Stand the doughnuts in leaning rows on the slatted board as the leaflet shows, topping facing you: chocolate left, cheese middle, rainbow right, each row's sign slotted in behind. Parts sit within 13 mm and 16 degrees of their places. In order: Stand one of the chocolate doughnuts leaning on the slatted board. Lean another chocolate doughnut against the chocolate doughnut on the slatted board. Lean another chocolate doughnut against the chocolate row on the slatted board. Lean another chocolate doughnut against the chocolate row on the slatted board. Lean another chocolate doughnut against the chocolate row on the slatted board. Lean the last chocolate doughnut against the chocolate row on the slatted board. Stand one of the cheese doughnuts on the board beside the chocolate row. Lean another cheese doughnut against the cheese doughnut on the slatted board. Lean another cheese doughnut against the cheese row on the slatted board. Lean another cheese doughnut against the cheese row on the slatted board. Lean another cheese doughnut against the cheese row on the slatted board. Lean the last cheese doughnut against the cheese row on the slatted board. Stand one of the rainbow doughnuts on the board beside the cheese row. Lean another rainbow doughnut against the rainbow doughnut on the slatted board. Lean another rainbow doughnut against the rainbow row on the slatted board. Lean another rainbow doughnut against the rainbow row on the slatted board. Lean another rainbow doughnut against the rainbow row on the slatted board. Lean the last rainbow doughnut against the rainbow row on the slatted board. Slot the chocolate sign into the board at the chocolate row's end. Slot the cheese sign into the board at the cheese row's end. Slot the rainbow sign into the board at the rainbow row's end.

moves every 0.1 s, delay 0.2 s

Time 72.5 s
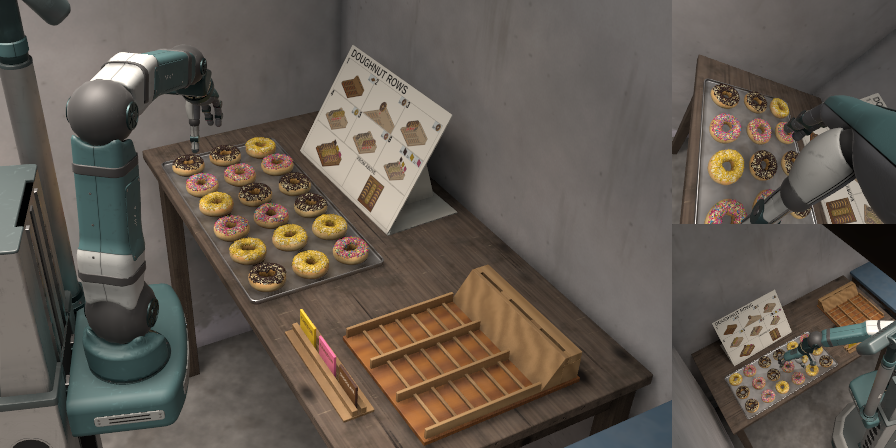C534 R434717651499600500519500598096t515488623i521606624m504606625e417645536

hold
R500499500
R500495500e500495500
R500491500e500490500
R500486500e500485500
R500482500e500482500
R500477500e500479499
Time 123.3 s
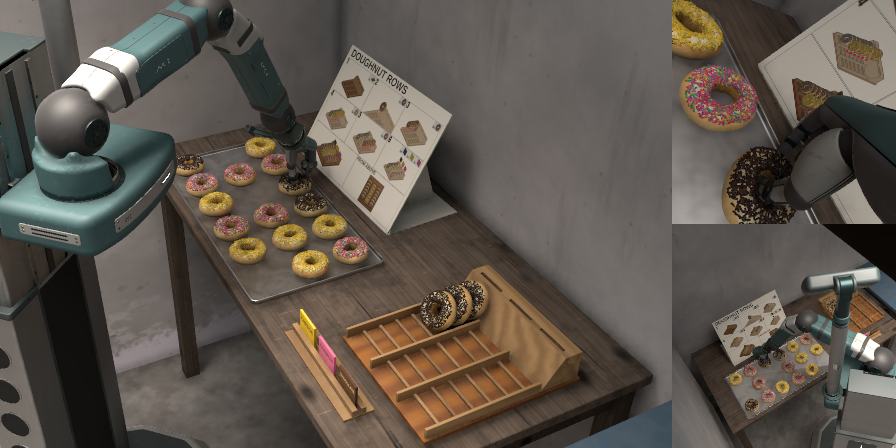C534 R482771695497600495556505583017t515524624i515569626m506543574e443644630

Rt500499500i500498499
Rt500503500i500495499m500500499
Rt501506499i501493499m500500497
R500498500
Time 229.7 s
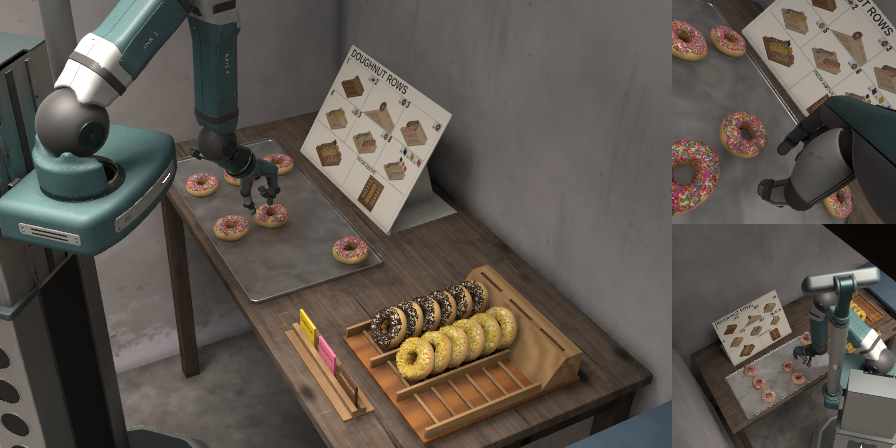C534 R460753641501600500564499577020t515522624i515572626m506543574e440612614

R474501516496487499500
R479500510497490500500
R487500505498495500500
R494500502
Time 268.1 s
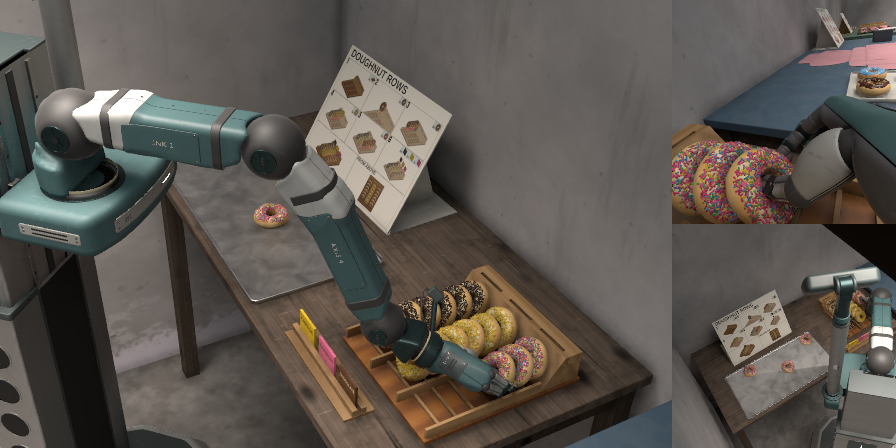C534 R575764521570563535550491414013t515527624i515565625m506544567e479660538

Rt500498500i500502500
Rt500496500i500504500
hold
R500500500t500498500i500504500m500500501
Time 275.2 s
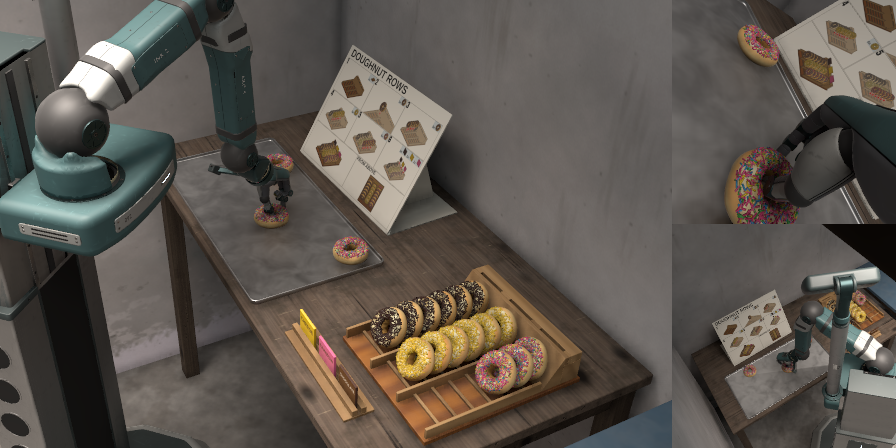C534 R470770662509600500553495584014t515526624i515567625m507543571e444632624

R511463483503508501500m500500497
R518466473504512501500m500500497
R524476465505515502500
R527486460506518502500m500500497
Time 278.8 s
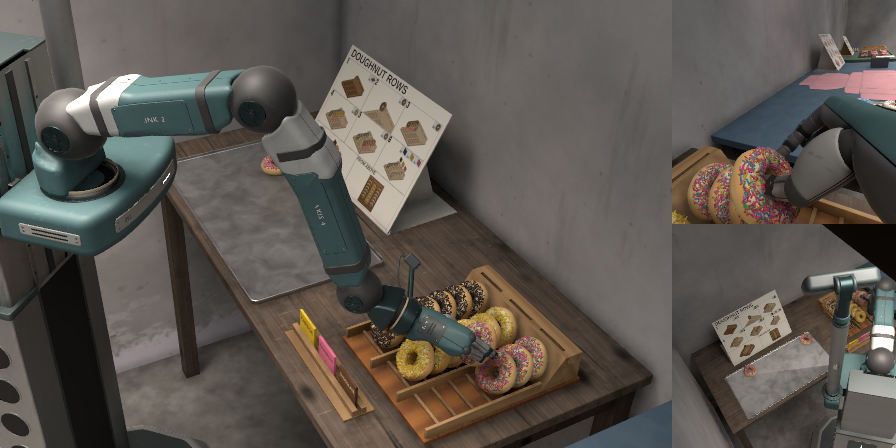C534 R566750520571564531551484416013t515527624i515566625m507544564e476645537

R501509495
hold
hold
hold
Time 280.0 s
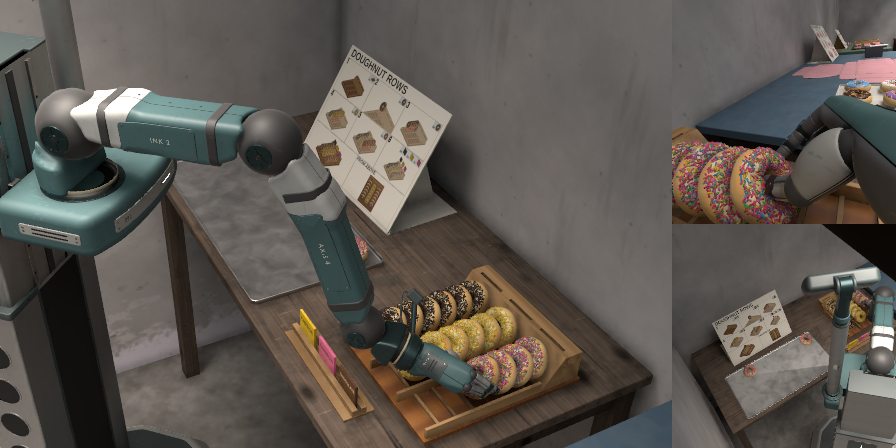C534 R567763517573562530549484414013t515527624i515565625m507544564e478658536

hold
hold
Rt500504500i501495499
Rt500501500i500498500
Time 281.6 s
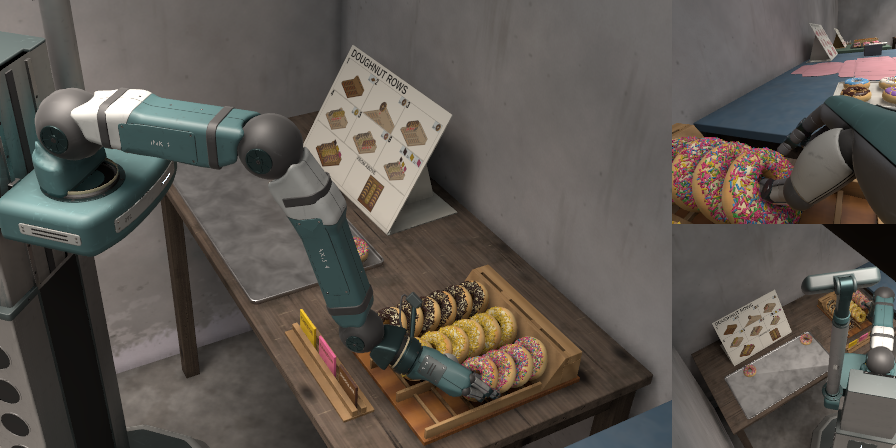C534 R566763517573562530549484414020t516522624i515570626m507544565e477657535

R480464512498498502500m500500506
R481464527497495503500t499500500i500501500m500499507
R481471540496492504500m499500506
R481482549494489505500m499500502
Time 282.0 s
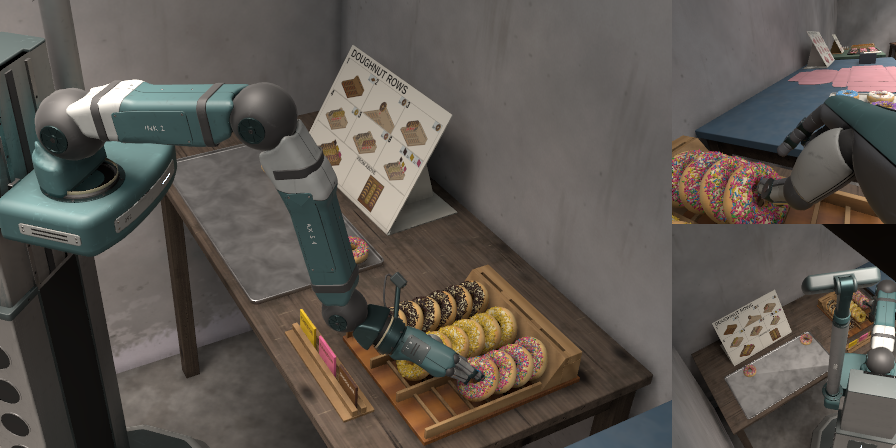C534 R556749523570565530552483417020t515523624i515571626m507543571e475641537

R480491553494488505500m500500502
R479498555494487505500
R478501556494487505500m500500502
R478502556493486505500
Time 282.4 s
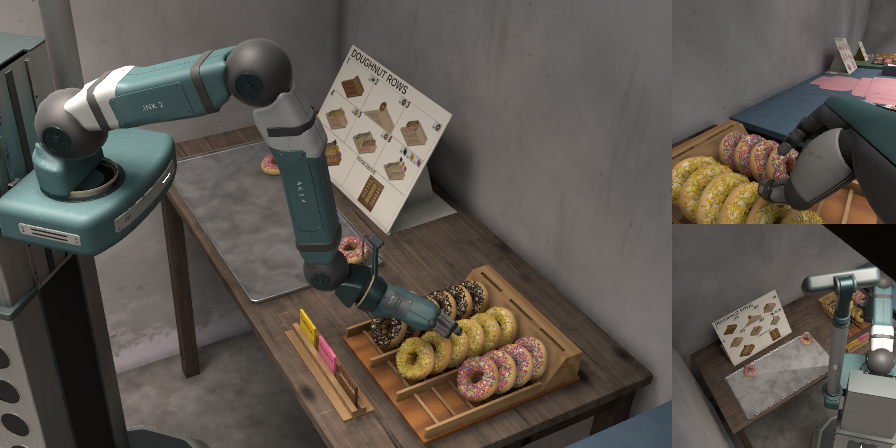C534 R547746543559573534567479428020t515522624i515571626m507543573e474631546

R478502556493485505500
R478501556493485504500
R478502556494485504500
R478502556494485504500
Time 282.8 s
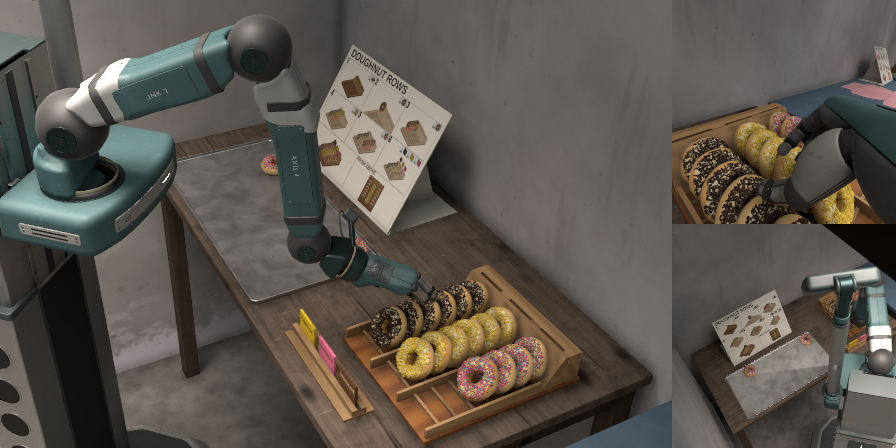C534 R538747562549579537579478443020t515522624i515571626m506543574e473626557

R478502556493484503500
R478501556493483503500
R477502556493483503500
R477501556493483502500
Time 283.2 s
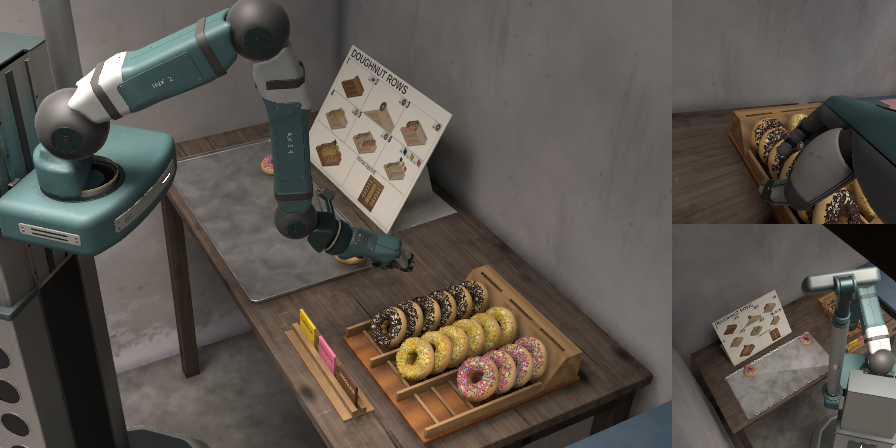C534 R529748584536585538591477465020t515522624i515571626m506543574e471624570

R477502555493483502500
R478502556493482502500
R477502556493482502500
R477501556493482501500
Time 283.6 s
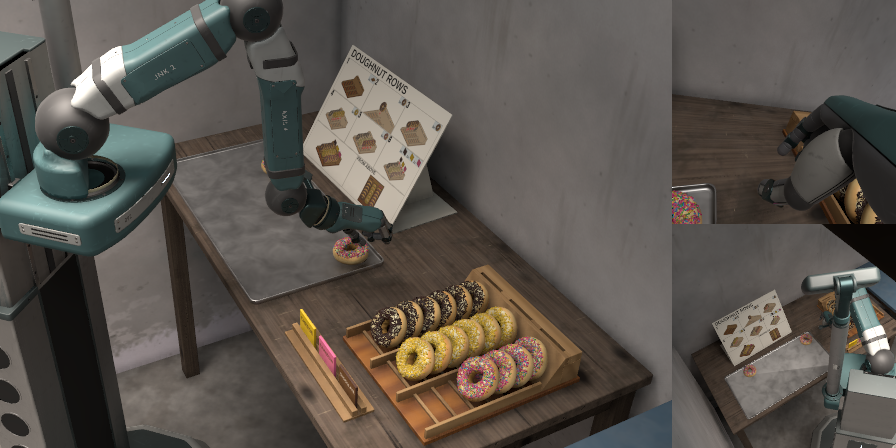C534 R519749606524590537597478491020t515522624i515571626m506543574e467622583

R477501556494482500500
R476501556494482500500
R476502556493482500500
R476502556493482500500
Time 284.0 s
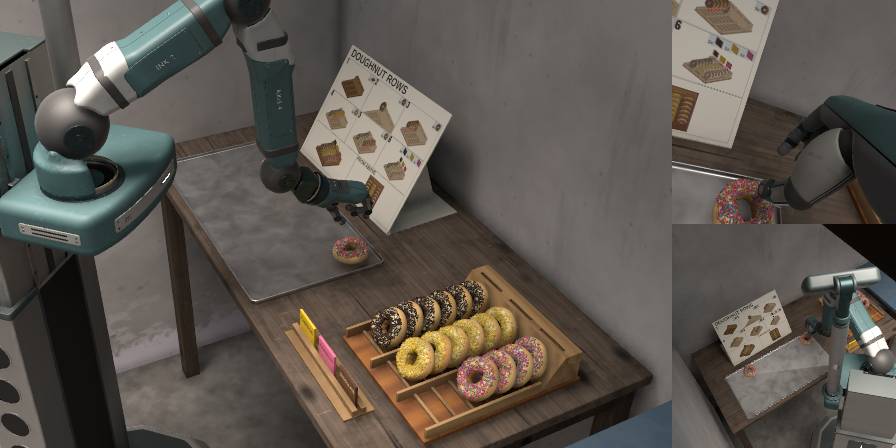C534 R508750631514594532595479521020t515522624i515571626m506543574e462621596

R476501556493482500500
R475501556493482500500
R475501555494482499500
R475502555494483499500
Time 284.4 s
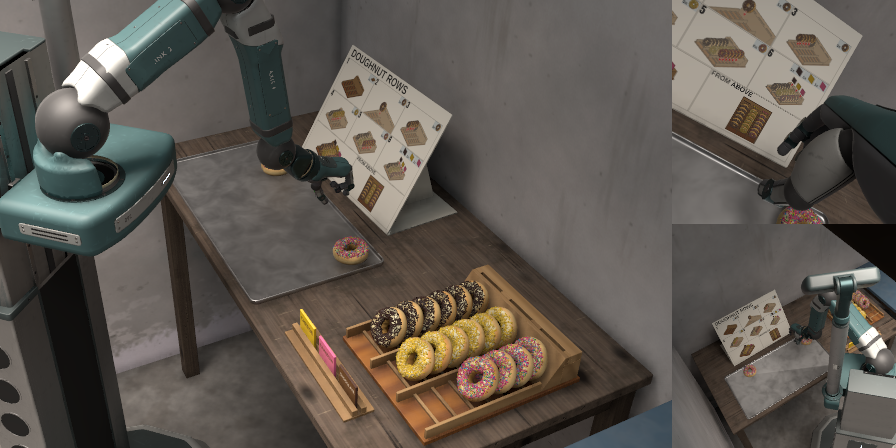C534 R498751653507597524586482547020t515522624i515571626m506543574e454620607

R475502555494483499500
R475501555494483498500
R474501555494483498500
R474502555494484498500
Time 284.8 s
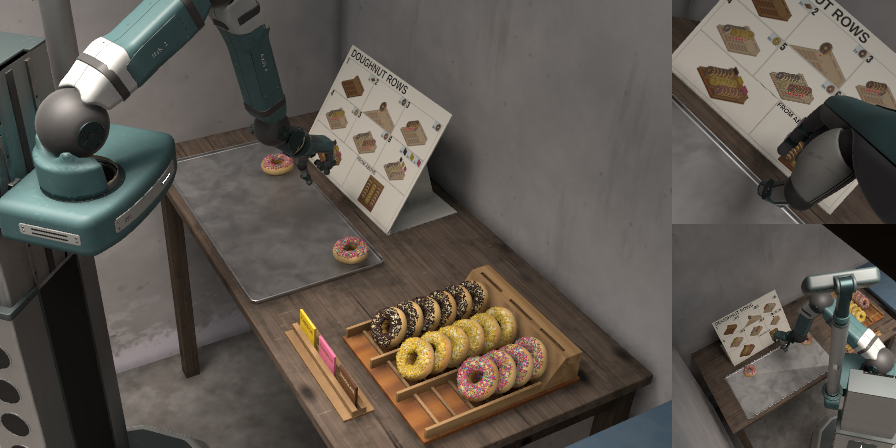C534 R490751672505598517574485566020t515522624i515571626m506543574e447623617

R474502555495484498500
R475502555495485497500
R475501554495485497500
R475501552495486497500
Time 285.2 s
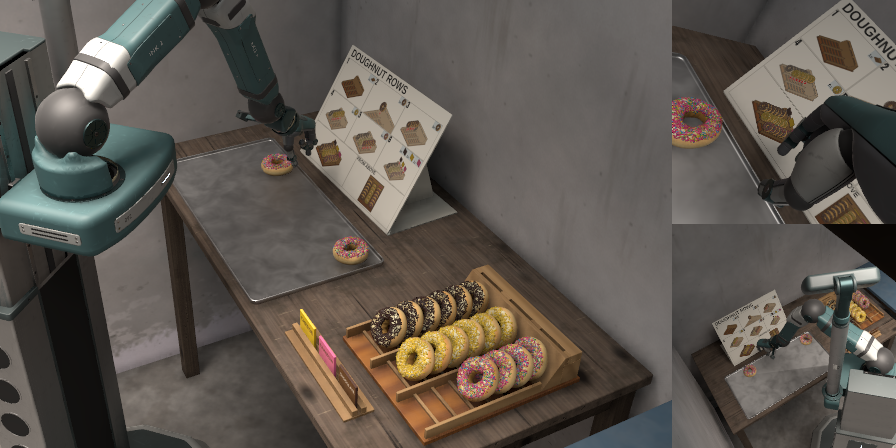C534 R480753695505599510556489582020t515522624i515571626m506543574e439628626

R476501550495487497500
R479501541496489498500
R484501531497492498500
R491500517499495499500
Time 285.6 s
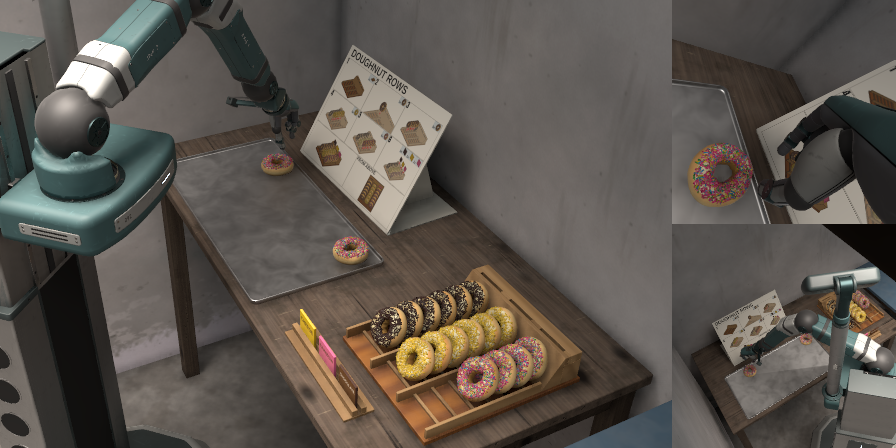C534 R470753716508600502538495592020t515522624i515571626m506543574e433636633

R496500507
hold
hold
hold
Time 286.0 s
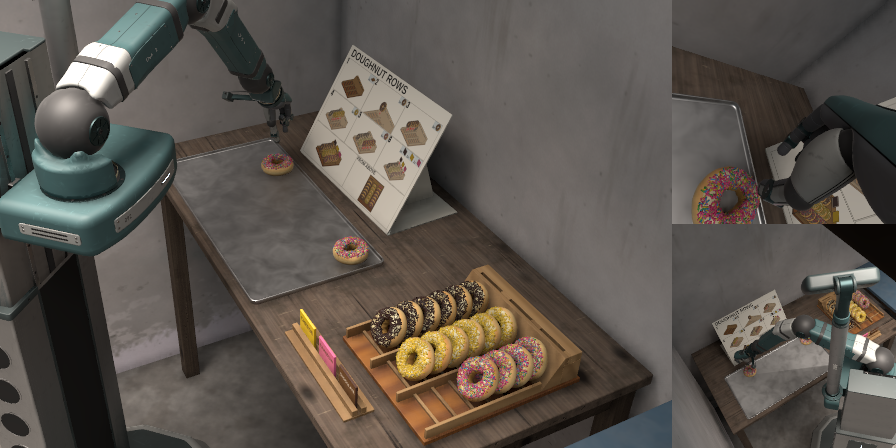C534 R469754719508600502535495594020t515522624i515571626m506543574e432638635

hold
R500510499
R499522499
R499532499
R499534499
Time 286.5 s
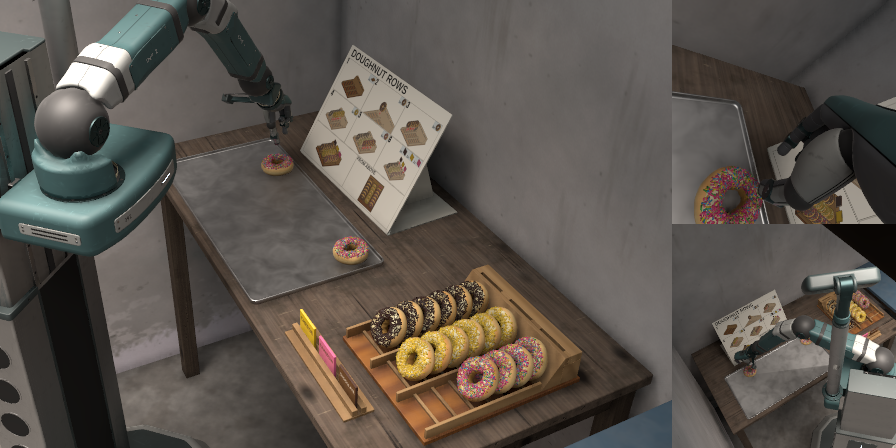C534 R469758719508600502535495593020t515522624i515571626m506543574e432641636

R500530499
R500521499
R500511499
R500504499
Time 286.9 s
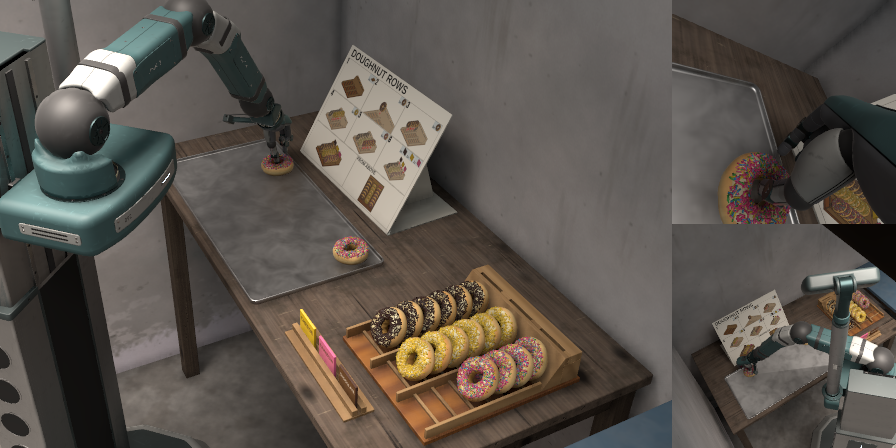C534 R468770718508600502535495593020t515522624i515571626m506543574e433651637

R500500500
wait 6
Rt500505500i500494500
hold
Ri500493500
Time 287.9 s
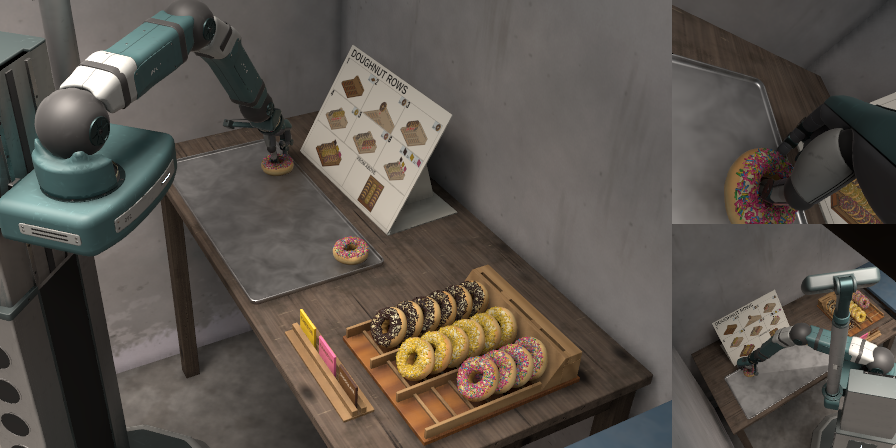C534 R468771718508600502535495593017t515524624i515569626m506543574e433652638

Rt500499500i500497499
Rt501504499i501494498m500500499
Rt501507499i501493498m500500497
R500493499
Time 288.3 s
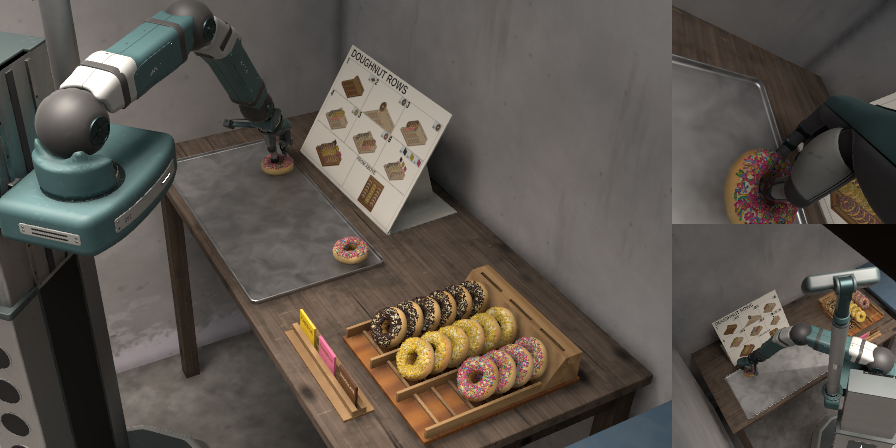C534 R468771718508600502535495593015t515525624i515566625m506543574e433652638

R500481498501500500500m500500497
R503468493501502500500m500500497
R507459484502504501500m500500497
R512459472503508502500
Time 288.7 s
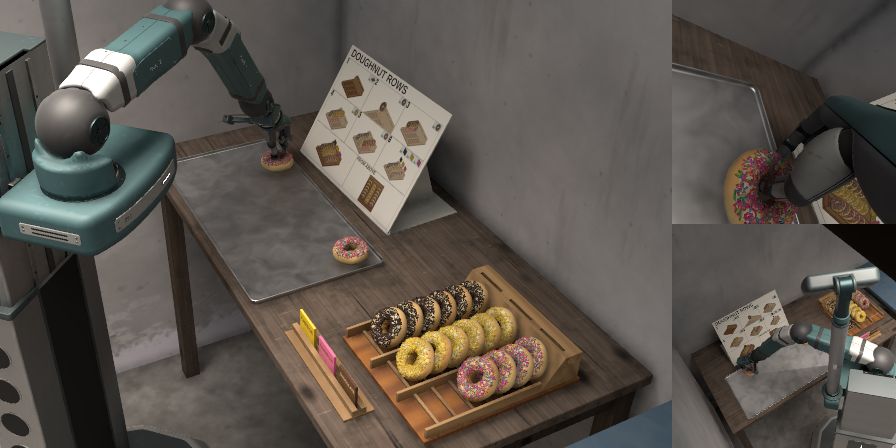C534 R469764717508600503536494593014t515526625i515565625m506543570e433645636

R517467461503511503500m500500497
R521478454504513504500
R523487449504514504500
R524493447505515504500m500501498
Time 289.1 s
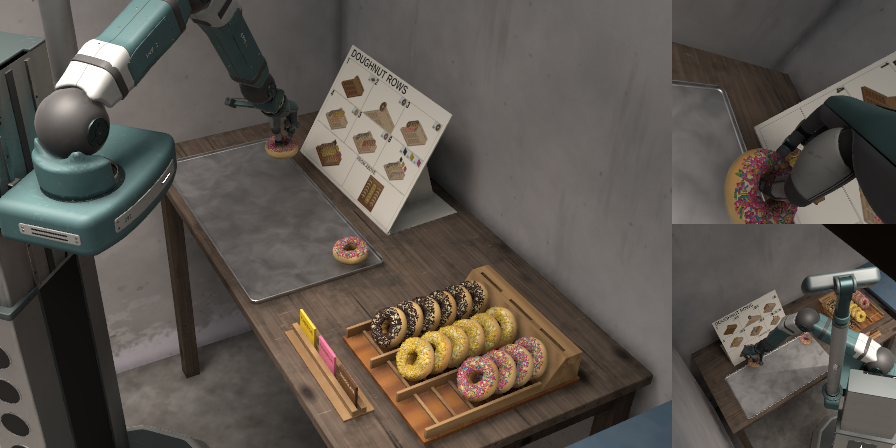C534 R475750703506600508549490587013t515526625i515565625m506543567e435628628

R525496446505516503500
R525498446505516503500
R525499446505516503500
R525498446505517503500t500507498i501493499
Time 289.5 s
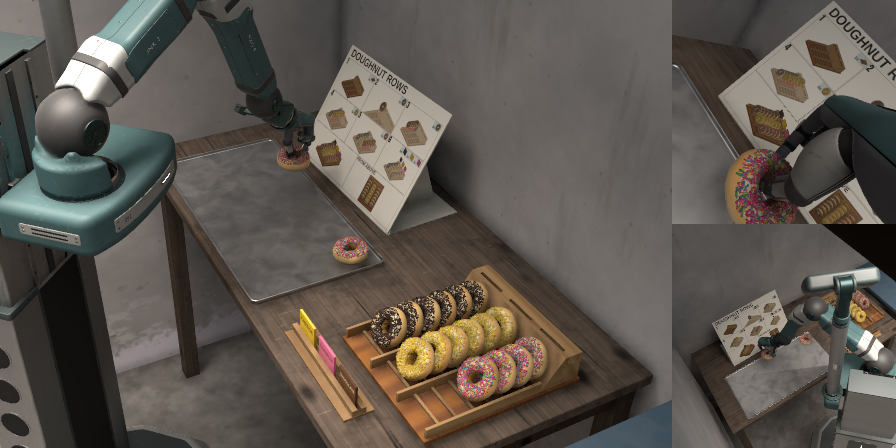C534 R484748682503599515568487573014t515526625i515565625m506544565e442621620

R525498445506517503500
R524498446506517502500
R524498446506517502500
R524498445506518502500
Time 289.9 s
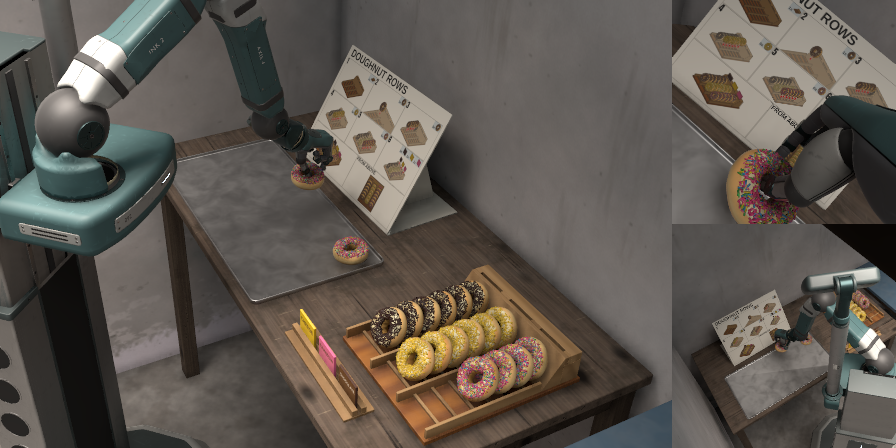C534 R495747658504597524585484550013t515527624i515565626m506544565e449617610

R524498445506518502500
R524498446506518501500
R524498446507518501500
R524498446507518501500
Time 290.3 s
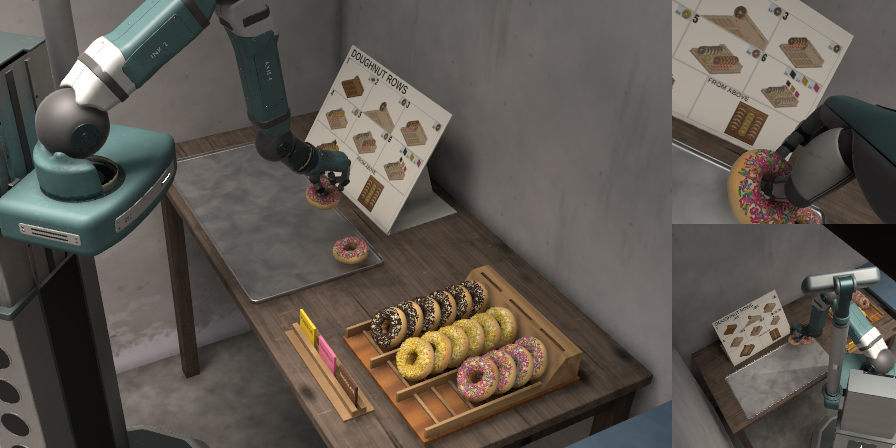C534 R504746636509595531595483525013t515527624i515565626m506544565e456616600

R523498446506518500500
R523498446506518500500
R523498446507518500500
R523498446507518499500
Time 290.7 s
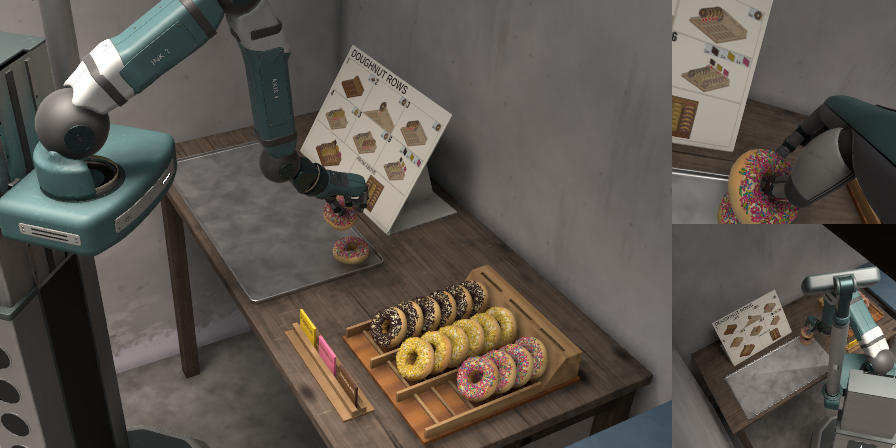C534 R513745618516592537598483501013t515527624i515565626m506544565e462616589

R522498445507518499500
R522498445507518499500
R523498445507518499500
R523498445507517498500
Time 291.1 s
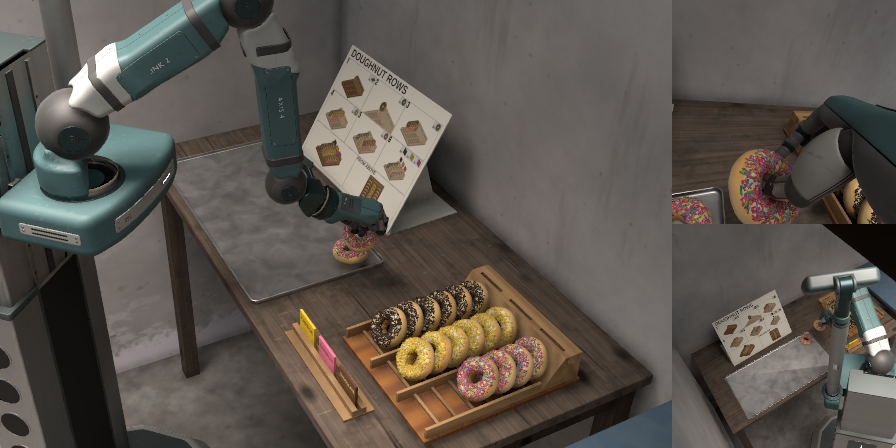C534 R523744594528587541594484471012t515527624i515564626m506544565e466617576

R522498445507517498500
R521498445507517498500
R522498446506516497500
R522498446506515497500
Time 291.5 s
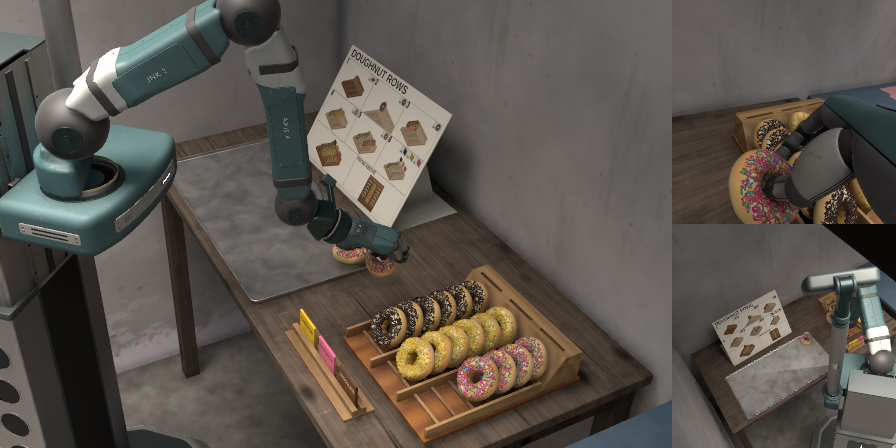C534 R533743572540581542584486447012t515527624i515564626m506544565e469619564

R522498446506515497500
R521498446507515496500
R521498446507515496500
R521499446507514496500t502506499
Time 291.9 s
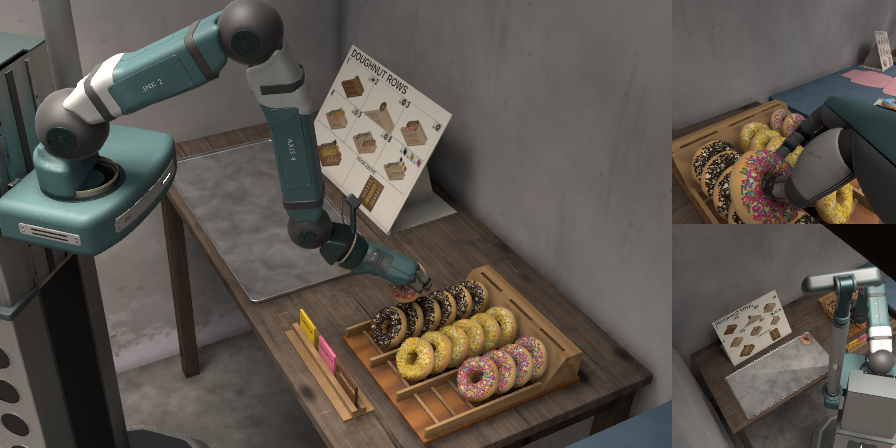C534 R543742551553575539570488429012t515527624i515564626m506544565e470622553

R521500446506513496500
R520504447506513496500
R519512450506512496500
R517520455505510496500
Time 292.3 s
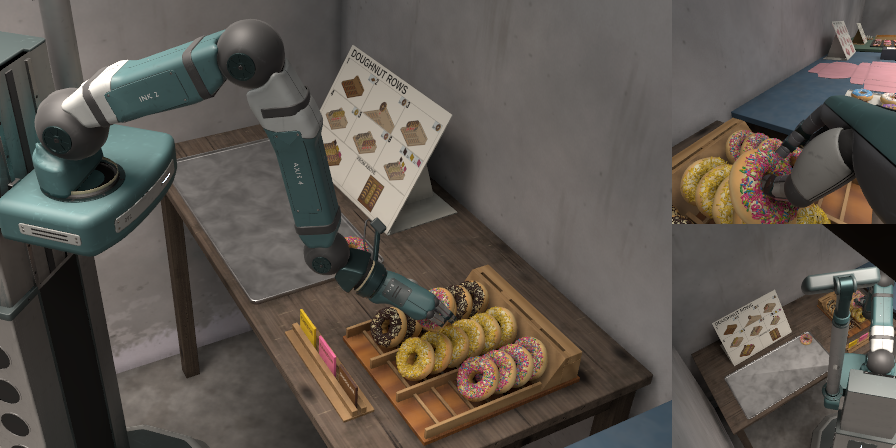C534 R552742530564568535554492416012t516527624i515564626m506544565e471627543

R515527462504508496500
R511529470503506497500
R507526479502504498500
R503518487501503499500
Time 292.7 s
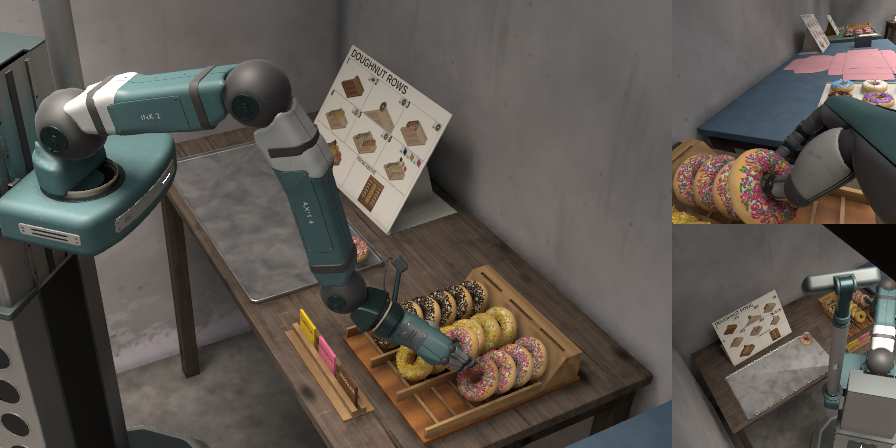C534 R558753516571563532545495411012t516527624i515564626m506544565e474641535

R501508493
hold
hold
R499500500
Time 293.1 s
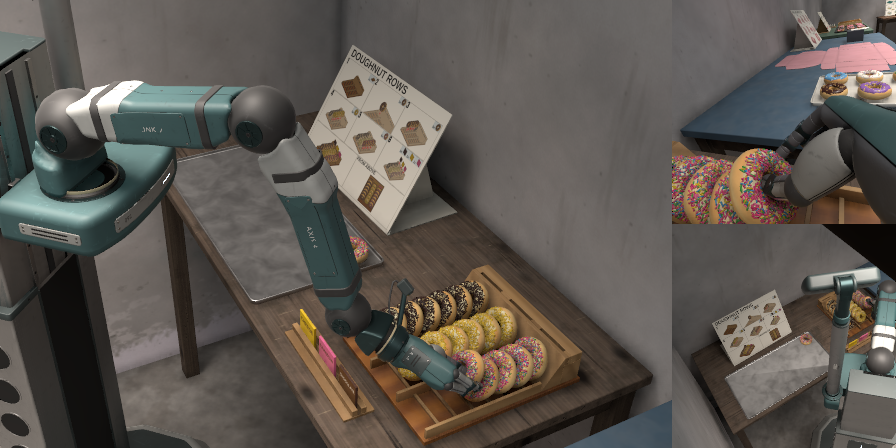C534 R559756513572563531543495410012t516527624i515564626m506544565e475646533

R499503500
R499508500
R500512500
R499514499
R499515499
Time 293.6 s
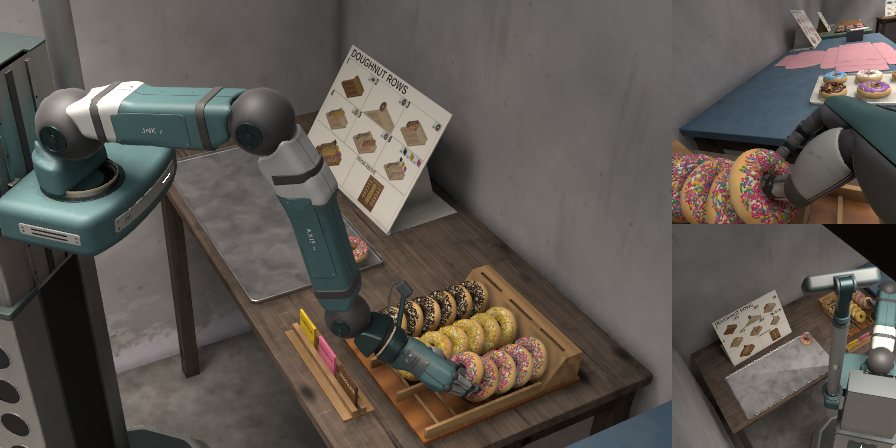C534 R559758513572563531543495410012t516527624i515564626m506544565e476649533

R499513498
R499510499
hold
hold
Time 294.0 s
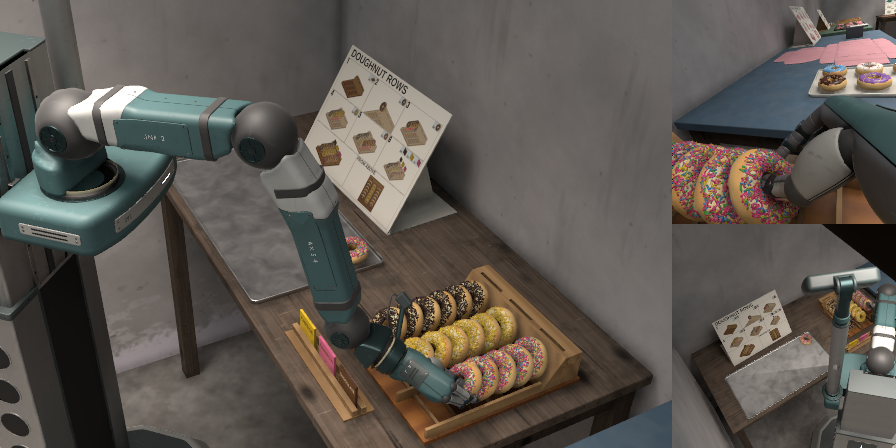C534 R558764513572563530543495410012t516527624i515564626m506544565e476653533

hold
hold
Rt499505499i500496499
Rt500502500i500499500
Rt500499500i500501500
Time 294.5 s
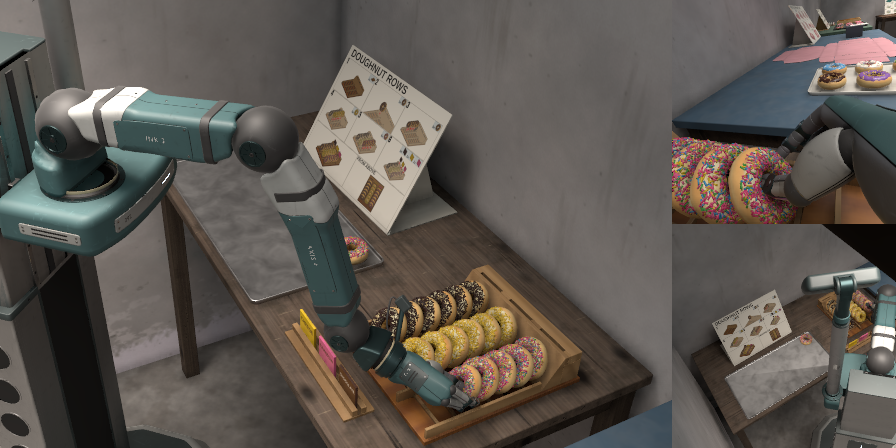C534 R558765513572563530543495410012t516527624i515565626m506544565e476654533

Rt500496500i500503500
Rt500494500i500505500
Rt499494500i500507500m500499503
Rt499495500i500504500m500498504
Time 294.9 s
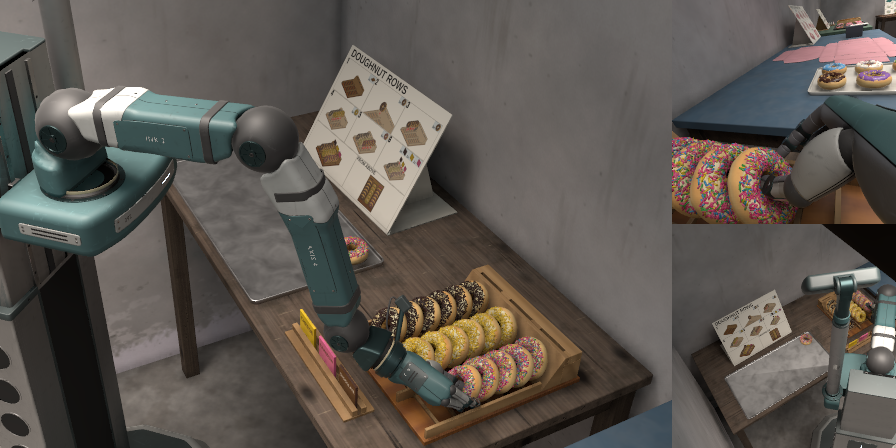C534 R558765513572563531543495410019t516523624i515569626m506544565e476654533

Rt499499500m500500506
R498499499t500501500m500500506
R492494496500501500500t500502500m500501505
R486487494500502500500m500500502
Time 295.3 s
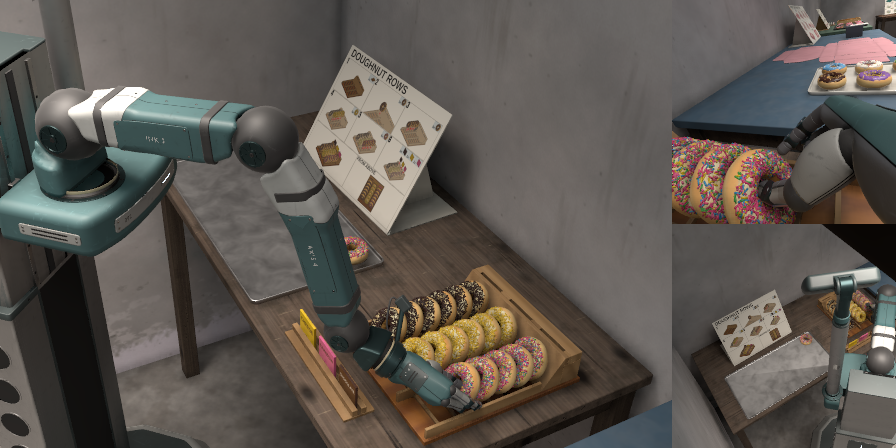C534 R558765513572563530543495410022t515521624i515572626m506543571e476654532

R482476500499500502500m500500502
R483466509497497503500
R486463523494493505500
R488468535492489506500
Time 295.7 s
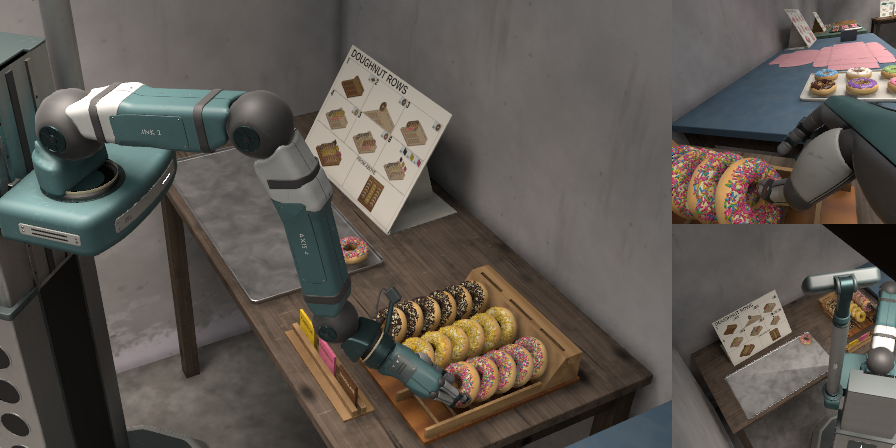C534 R552755513570565529543494410021t516522624i515572626m506543574e474642532

R490479542491487507500
R490489544490486507500
R490496545490485507500
R490500545490485507500
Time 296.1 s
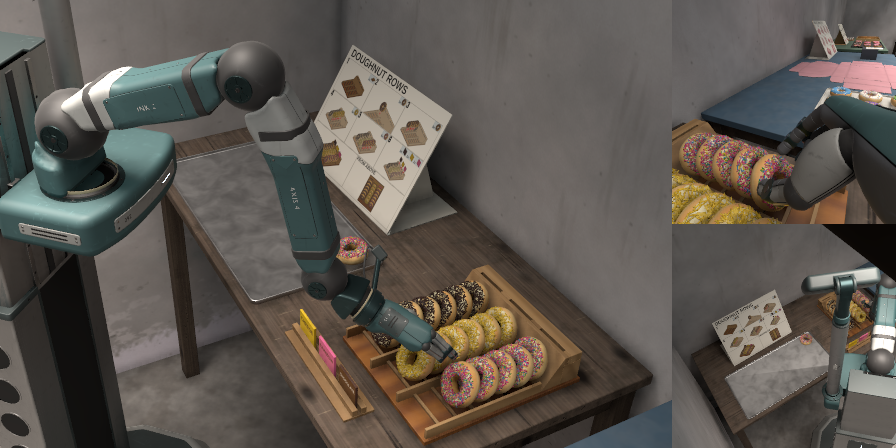C534 R545746530557576531561487422021t516522624i515572626m506543574e471629540

R490502544490485506500
R490502544490485506500
R490502543491485505500
R489502543491485505500
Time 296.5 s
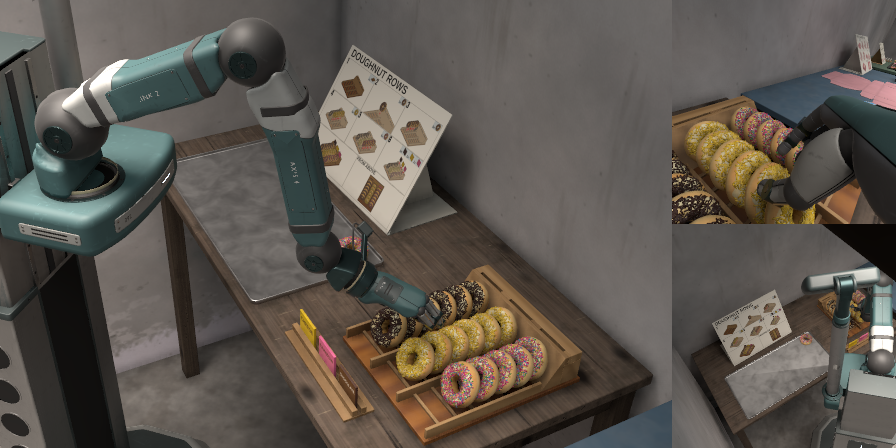C534 R541747545545584530575483436021t516522624i515572626m506543574e471625549

R490502542491484505500
R490502542491484505500
R490502541491484504500
R490503541491484503500
